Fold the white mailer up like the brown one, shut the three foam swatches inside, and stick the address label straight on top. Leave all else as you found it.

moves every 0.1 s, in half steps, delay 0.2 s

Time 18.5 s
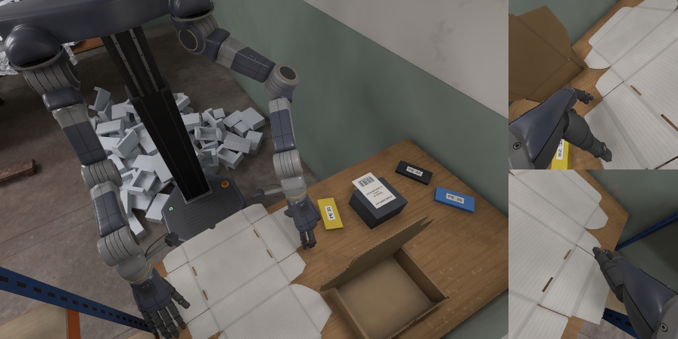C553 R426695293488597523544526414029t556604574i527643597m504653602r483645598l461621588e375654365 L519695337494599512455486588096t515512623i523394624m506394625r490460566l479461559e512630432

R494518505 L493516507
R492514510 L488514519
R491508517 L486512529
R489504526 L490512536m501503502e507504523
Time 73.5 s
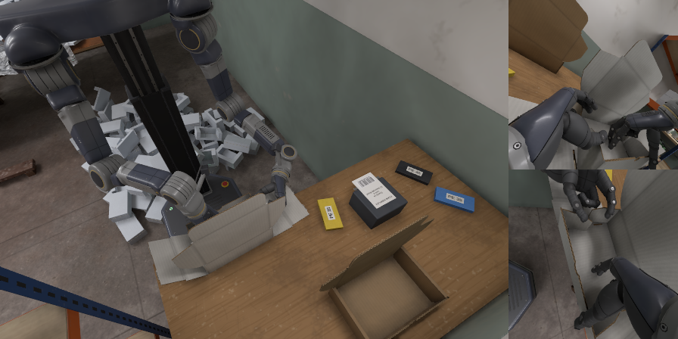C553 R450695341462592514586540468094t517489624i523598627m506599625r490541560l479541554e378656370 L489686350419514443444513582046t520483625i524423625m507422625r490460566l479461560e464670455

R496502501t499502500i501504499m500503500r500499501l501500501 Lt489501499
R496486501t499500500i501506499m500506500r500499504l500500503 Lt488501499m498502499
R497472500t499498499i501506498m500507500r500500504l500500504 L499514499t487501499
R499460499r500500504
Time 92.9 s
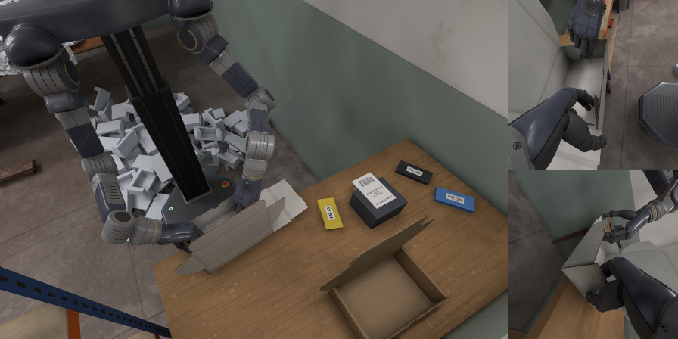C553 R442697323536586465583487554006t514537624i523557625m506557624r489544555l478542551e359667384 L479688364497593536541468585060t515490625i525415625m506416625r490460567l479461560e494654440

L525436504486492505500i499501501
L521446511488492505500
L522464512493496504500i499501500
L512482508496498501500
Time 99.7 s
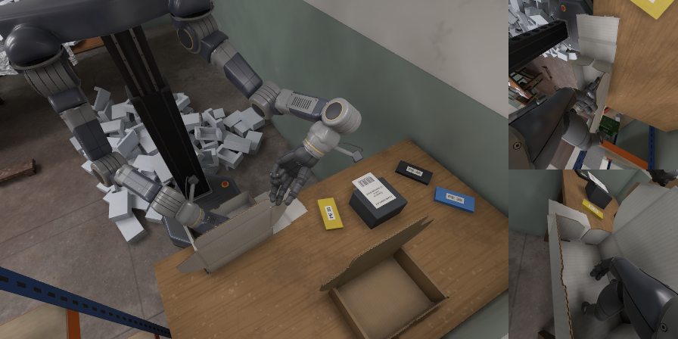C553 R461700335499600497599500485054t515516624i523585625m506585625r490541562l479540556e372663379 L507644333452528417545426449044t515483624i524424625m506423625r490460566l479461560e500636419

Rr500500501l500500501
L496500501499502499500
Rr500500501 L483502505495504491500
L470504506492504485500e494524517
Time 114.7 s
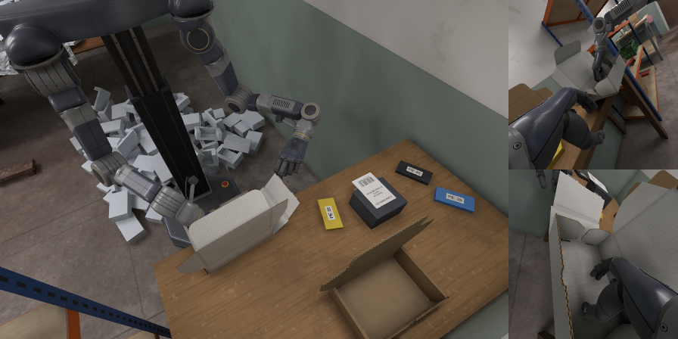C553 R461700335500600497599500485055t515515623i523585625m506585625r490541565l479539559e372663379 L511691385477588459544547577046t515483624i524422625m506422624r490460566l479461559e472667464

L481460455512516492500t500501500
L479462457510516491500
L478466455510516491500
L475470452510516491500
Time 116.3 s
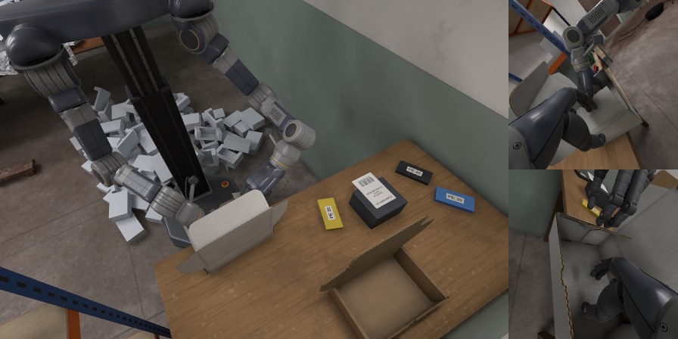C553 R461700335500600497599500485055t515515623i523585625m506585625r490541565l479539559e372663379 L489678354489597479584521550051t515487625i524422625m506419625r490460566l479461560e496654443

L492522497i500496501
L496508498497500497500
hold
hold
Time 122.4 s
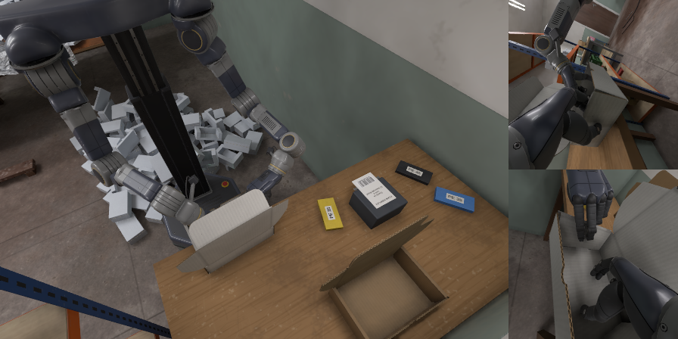C553 R461700336499600496599500485062t514510624i523587625m506587625r490541565l479539559e372663379 L490694353496582442589529534014t516466623i524436625m505439626r490457557l478459552e480665454

Lt504467484i498516494r500500499
hold
L497490500t503466482i498517493m498520489
L497486500t503465482
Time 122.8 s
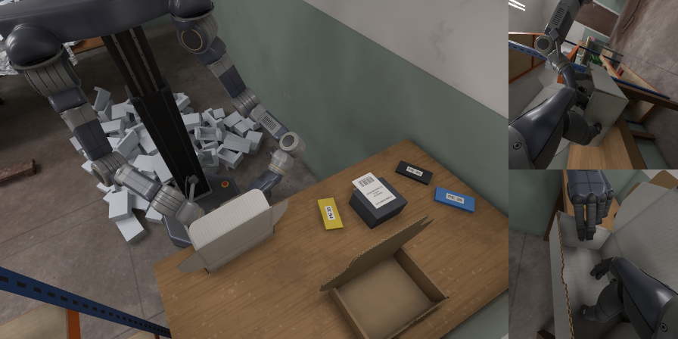C553 R461700336499600496599500485062t515510624i524587625m506587625r490541565l479539559e372663379 L490694353496582442589529534014t516466623i524436625m506439626r490457557l478459552e480665454

L499486501
hold
Lt503464481m505519489l500499499
hold
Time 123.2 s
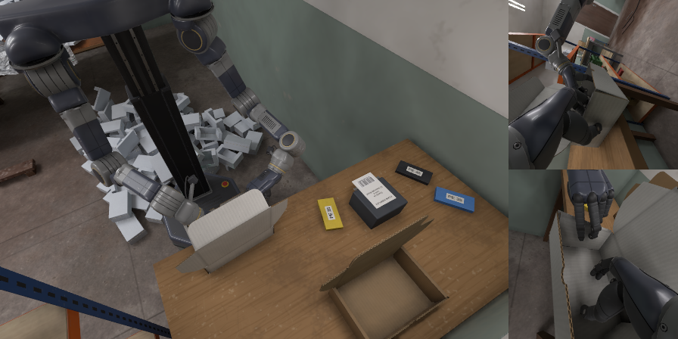C553 R461700336500600496599499485062t515510624i524587625m506587625r490541565l479539559e371663379 L489693353496582442589529534013t516467623i524437625m500441625r490457557l478459552e480665454

hold
Lt497464481m495517491
hold
L499492501
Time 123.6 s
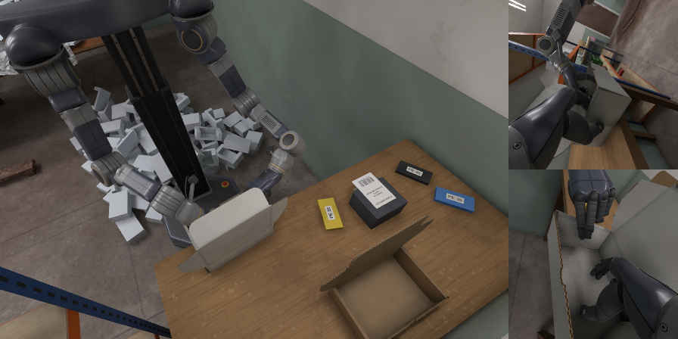C553 R461700336500600497599500485062t515510624i524587625m506586625r490541565l479539559e372663379 L490692353496581442589529534013t521467623i525438624m511441625r490457556l478458551e480665454

L497486500
L497486500
hold
L499492501
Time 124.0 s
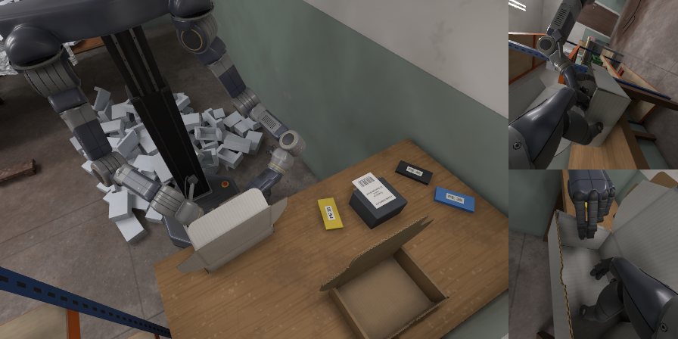C553 R461700335501600496599499485062t515510624i524586625m506586625r490541565l479539559e371663379 L490692353496581442589529534013t519467623i524438624m507440625r490457556l478458551e480665454

Lt497464481i497515495
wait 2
L499488501
L499484501
hold
Lt497465482m499519490
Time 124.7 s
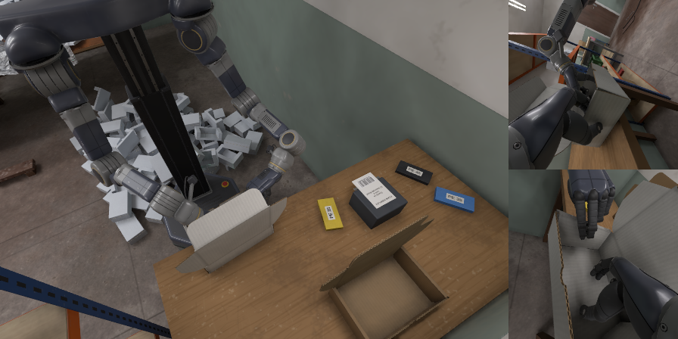C553 R461699335501600496599498485062t515509624i524586625m506586625r490541565l479539559e371664380 L490691353496582442589529534012t518466623i523437625m507440626r490457556l478458551e480665454

hold
hold
Lm494517491
hold
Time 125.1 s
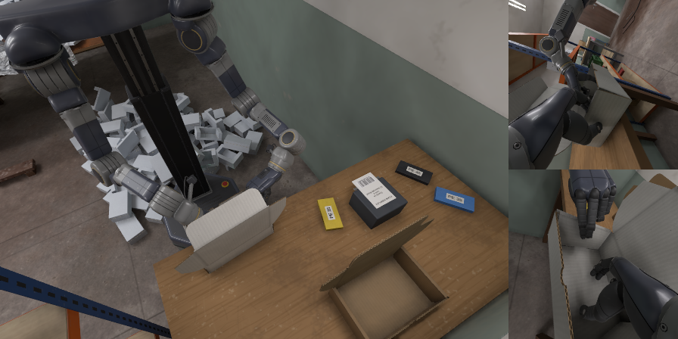C553 R461699335501600496599498485062t515509624i524586624m506586625r490541565l479539559e371664380 L490690353496581442589529535012t518466623i523438625m511440626r490457556l478458551e480665454

L499492501499502501500m495518490
L499492501497504506500m498520489
L500490503495506510500
L500490503494508511500
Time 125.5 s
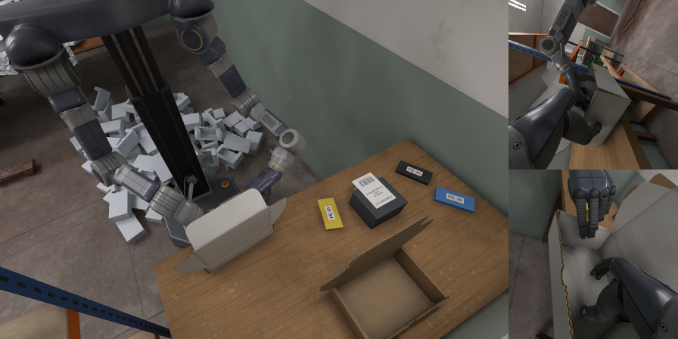C553 R461699335502600496599498485062t515509624i524586624m506586625r490541565l479539559e371664380 L490690353495581442589530534012t516465623i523437625m506439626r490457556l478458551e480665454

L500490503492508510500
hold
L499490501
hold
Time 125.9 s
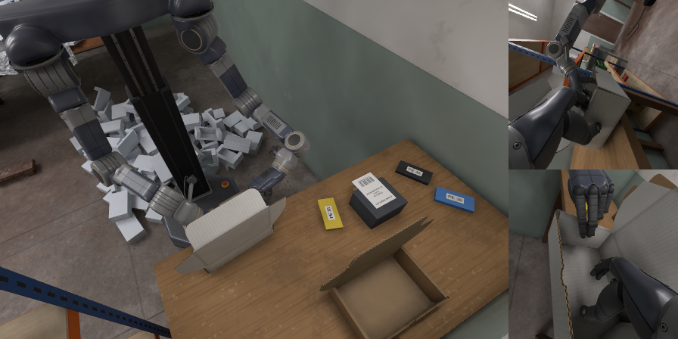C553 R461699335502600496599498485062t515509624i524586624m506586625r490541565l479539559e371664380 L490690353487579439588537529011t516465623i522438625m506440626r490457556l478458551e482664453

hold
hold
hold
hold
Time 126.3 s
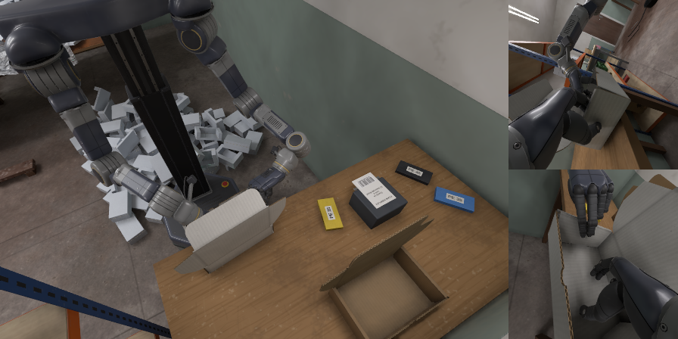C553 R461699335502600496599497485062t515509624i524586624m506586625r490541565l479539559e371664380 L490690353487578439588537528009t516464623i522439625m506441626r490457556l478458551e482664453

L499492501497504506500t498464481i499516494m498522489
L499490501494506511500
L500490503492508512500
L500490503492508510500t499463480i498511496m497517490
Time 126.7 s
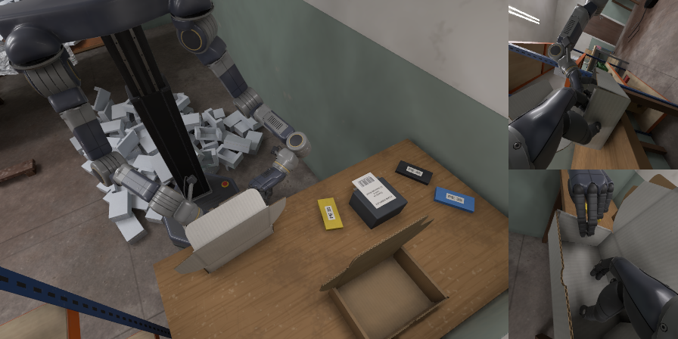C553 R461699335502600496599497485062t515509624i524586624m506586625r490541565l479539559e371664380 L490690353485578439588538527007t516464623i523441624m507442626r490457556l478458551e482664452

Lt498464481
hold
L498488504496502504500t499463480m499518489
L498488504
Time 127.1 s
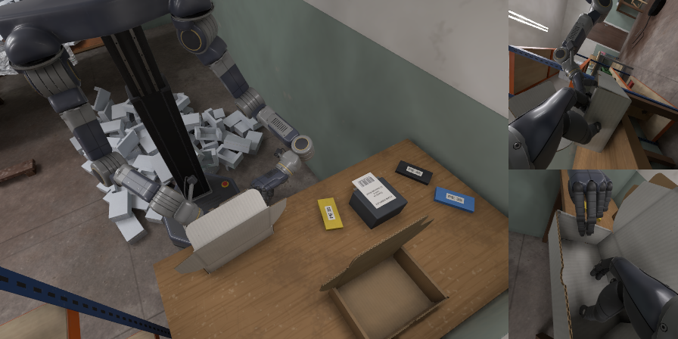C553 R461699335501600496599498485062t516509624i524586624m506586625r490541565l479539559e371664380 L490690353479575437587544523006t515464623i524442624m506445626r490457556l478458551e484663451

hold
L498488504497504503500
hold
L497490503t499466483i498510496m499516490r500499499
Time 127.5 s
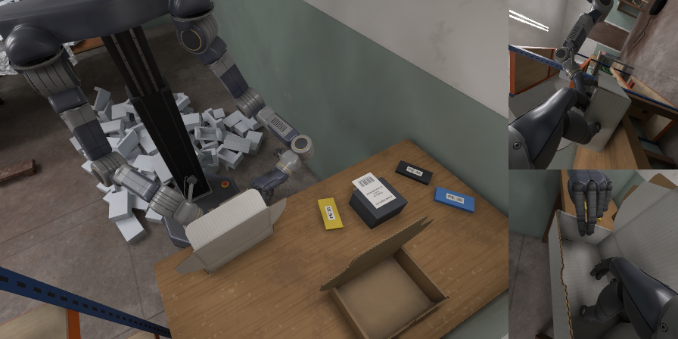C553 R461699335502600496599498485062t516509624i524586624m506586625r490541565l479539559e371664380 L490690353479575437587544524006t515464623i524442624m506445626r490457556l478458551e483663451

L496496501499500499500t497473488i499506498m499513492
L496502501505496493500t496479491i499503499m501511493
L493508501508494490500t496483493i500501500
L492512500508494488500t496486495i500500501m500508496
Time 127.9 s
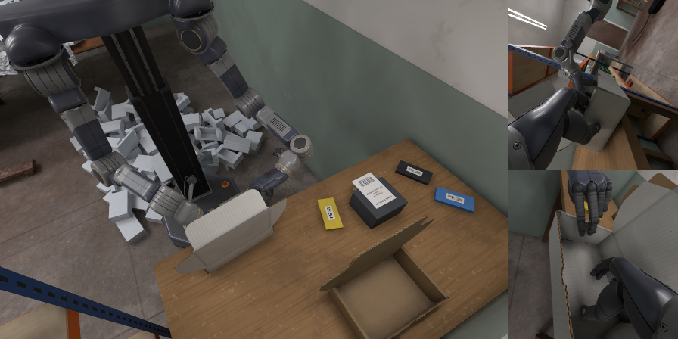C553 R461699335501600496599498485062t516509624i523586625m506586625r490541565l479539559e371664380 L490690353482576438587542525006t514465623i523443624m504445626r490456556l478458551e483663452

L490514498508492488500t497488496i500499501m499506497
L492516497511492488500t497489496i500499500m499505497
L492522497512492486500t498491497i499503498
L490526495512490486500t500492498i500502499
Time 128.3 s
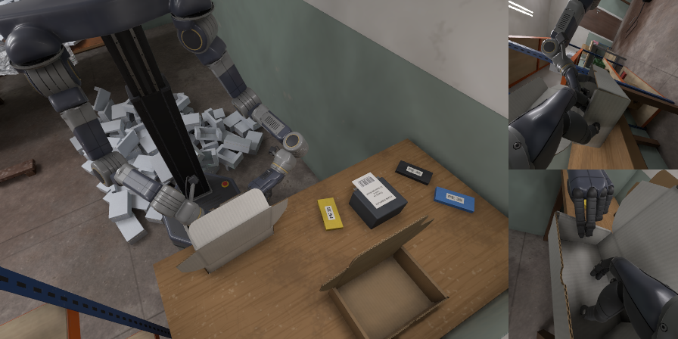C553 R461700335499600496599500485062t515510624i523586625m506587625r490541565l479539559e372663379 L490692354492581442589532533006t513464623i523442625m507444626r490456556l478458551e480665453

L490530495512490486500t501493499
L492532494513492485500t503494499i500501500m499505498
L493526495512492486500
L493526498512492489500
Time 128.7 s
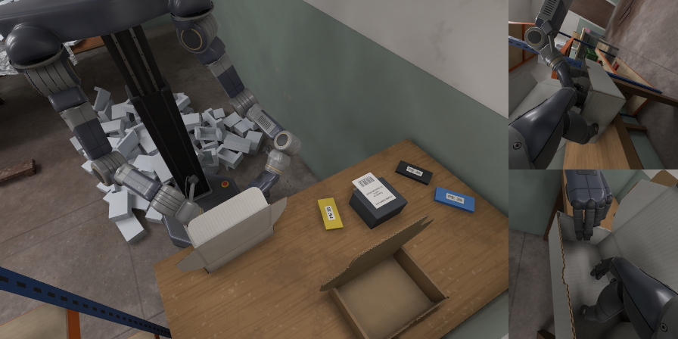C553 R461700336499600496599500485062t515510624i523587625m506587625r490541565l479539559e372663379 L490696354505585447589521541006t510464623i523443624m507444625r490456556l478458551e478666454

L494530500
L496534501t506493499m499506498
L496534501
L496534501
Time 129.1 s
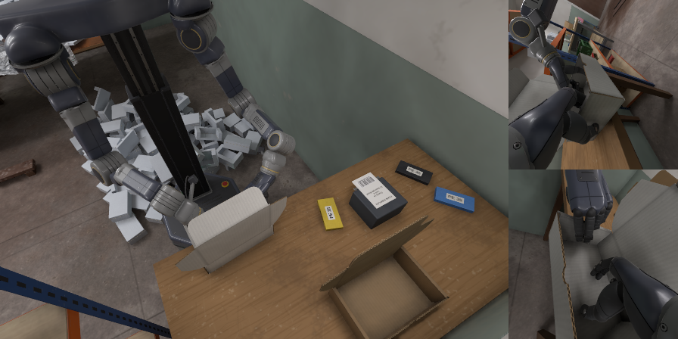C553 R461700336499600496599500485061t514511624i523587625m506587625r490541565l479539559e372663379 L490696353513586451588513546006t510464623i523443624m506444625r490456555l478458551e477666455

L496536501t504493498
hold
L496538501
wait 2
L497536503t502496499m500503499
L497532503t500500501m500501500
L496528501508500500500t500502500i500498500m500499500
L496522501510500499500t500503500i500497500m500497500
L496502501514500501500t500504499i500495500m500496499
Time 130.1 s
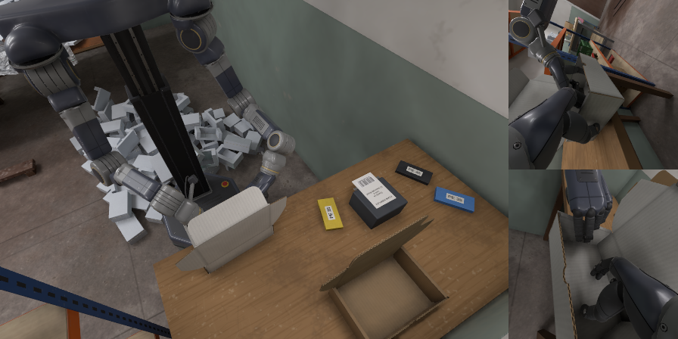C553 R461700336499600496599500485061t514511624i523587625m506587625r490541565l479539559e372663379 L490696353512586451588513546007t512465624i523443624m506444626r490456555l478458551e476666455

L496480501518498502500t501508500i500491501m500488500r500502502l500501501
L497454500521496502500t502515501i501484501m500482500r500501504l501503503
L496440501523496501500i501487501r500502507l501503504
L497438503522494504500t502508500r500501505l501501504
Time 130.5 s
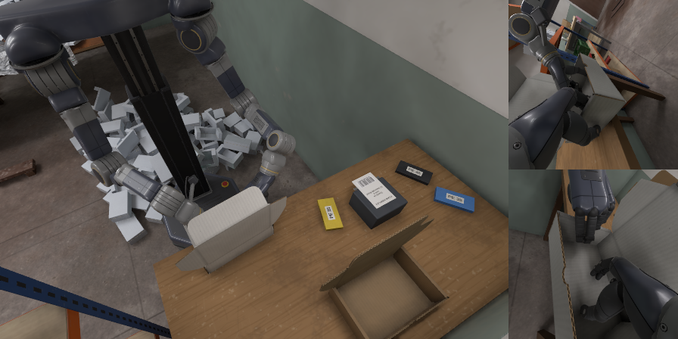C553 R461700335499600496599500485061t515510624i523586625m506586625r490541565l479539559e372663379 L489695354512590458588510547017t512470623i523437624m506438625r490457555l478458551e479665453

L500442503521486511500r500503504l501500503
L505458509516472521500t501501500i500499500r500502503
L511476515513460529500r500501503l500500502
L513484518511454533500
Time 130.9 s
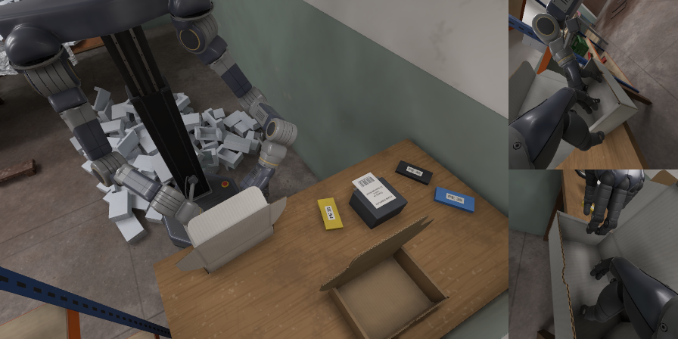C553 R461700335499600496599500485061t515510624i524586625m506586625r490541565l479539559e372663379 L489682355510596474584506554043t514482624i524425625m506424626r490459562l479460555e488660447

L515484519510450534500r500500502l500500502
L515482519510450534500r500499502e479514522
L515484519510450534500l500500502e481512520
L515484519510450534500
